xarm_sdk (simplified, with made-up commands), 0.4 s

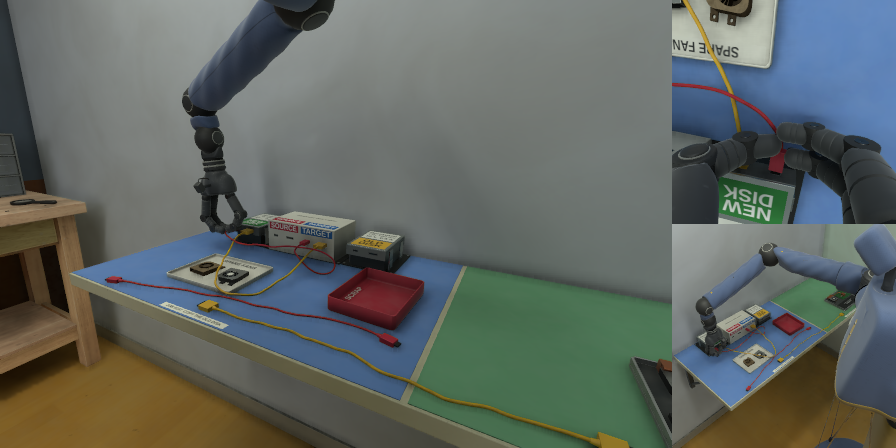R 861 -174 49, -3 -12 -99, 40 91 -12, 0, tips 0 -14 159, 15 2 160, -15 11 162. Base. Camera -88 -477 332, 97 -2 -26, -1 -100 2
arm.set_servo_cartesian([861.3, -173.9, 48.8, -173.1, 1.3, 156.1])
arm.set_gripper_position(0)
arm.move_thumb(0.0, -14.1, 159.2)
arm.move_index(15.2, 1.7, 159.8)
arm.move_middle(-15.2, 11.3, 161.5)
base.move(0.0, 0.0, 0.0)

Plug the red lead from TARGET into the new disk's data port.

arm.set_servo_cartesian([866.7, -177.1, 49.1, -173.1, 1.3, 156.1])
arm.move_thumb(0.0, -3.6, 153.2)
arm.move_index(15.2, -4.8, 155.8)
arm.move_middle(-15.2, 0.8, 155.5)
